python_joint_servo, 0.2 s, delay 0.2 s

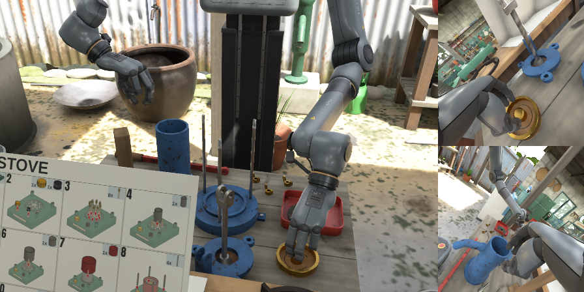R joints -4 86 -15 124 125 -46 -69, 403 -238 253, 5 24 -97, 20 95 25, 23, tips 17 27 124, 25 67 124, 6 66 124, -13 40 66. L joints 22 20 -30 66 22 -37 11, 648 189 50, 6 -2 -100, -96 29 -6, 35, tips 17 -21 123, 26 -73 124, 6 -73 124, -13 -40 66. Torso joints 673. Base. Camera 1312 126 685, -85 -15 -51, -17 98 0
right.servo_j([-0.078, 1.508, -0.259, 2.166, 2.178, -0.799, -1.207])
right.gripper.move(0.023)
right.move_thumb(0.017, 0.027, 0.124)
right.move_index(0.025, 0.067, 0.124)
right.move_middle(0.006, 0.066, 0.124)
right.move_ring(-0.013, 0.040, 0.066)
left.servo_j([0.382, 0.350, -0.519, 1.159, 0.378, -0.649, 0.186])
left.gripper.move(0.035)
left.move_thumb(0.017, -0.021, 0.123)
left.move_index(0.026, -0.073, 0.124)
left.move_middle(0.006, -0.073, 0.124)
left.move_ring(-0.013, -0.040, 0.066)
torso.move(0.673)
base.move(0.000, 0.000, 0.000)

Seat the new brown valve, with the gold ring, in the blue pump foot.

right.servo_j([-0.078, 1.507, -0.259, 2.165, 2.179, -0.800, -1.207])
right.move_index(0.026, 0.067, 0.124)
left.servo_j([0.386, 0.337, -0.522, 1.126, 0.368, -0.629, 0.187])
left.move_ring(-0.013, -0.041, 0.066)
